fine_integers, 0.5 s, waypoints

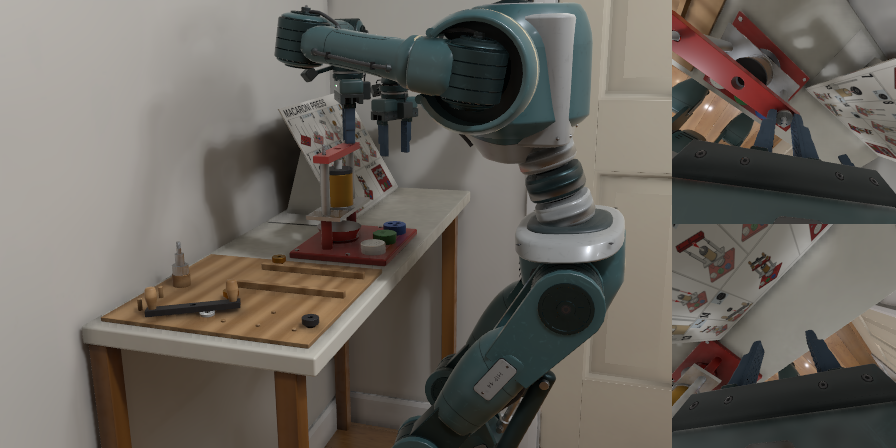R 348 -370 152, 0 0 -100, -48 -88 0, 59. L 379 -142 215, 1 0 -100, 46 -89 0, 22. Base. Camera -170 1353 455, 35 -90 -26, -93 -36 -3
34845,-37004,15195,-30432,7781,-63,5909,37943,-14188,21530,-30486,-7484,-119,2155,0,0,0

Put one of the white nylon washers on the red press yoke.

34824,-36987,15189,-30434,7780,-65,5909,37947,-14149,21420,-30486,-7483,-108,3366,0,15,1
